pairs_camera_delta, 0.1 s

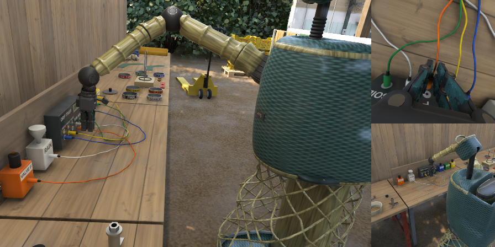R -445 14 1254, -15 92 36, 4 37 -93, 12. Base. Camera 575, 9 -93 -37

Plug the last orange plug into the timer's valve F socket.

position x=-8 y=-1 z=-3 rotation rx=+0.0 ry=-0.1 rz=+0.1 grip=-12 | base forward=+0 left=+0 turn_left=+0.0
